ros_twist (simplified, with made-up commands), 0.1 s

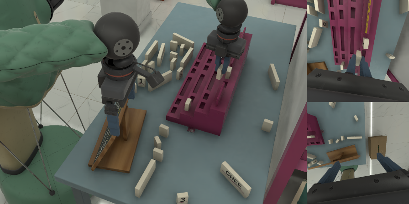R 619 -407 306, 0 0 -100, 0 -100 0, 110. L 828 -22 172, 0 0 -100, 95 -30 0, 13. Base. Camera 813 -919 877, -16 69 -70, 97 24 0

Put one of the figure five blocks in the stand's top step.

right_twist: {linear: {x: 0.000, y: 0.000, z: 0.000}, angular: {x: 0.00, y: 0.00, z: 0.00}}
right_gripper: {position: 0.110}
left_twist: {linear: {x: 0.042, y: -0.017, z: -0.044}, angular: {x: -0.01, y: 0.01, z: 0.26}}
left_gripper: {position: 0.000}
cmd_vel: {linear: {x: 0.000, y: 0.000}, angular: {z: 0.00}}
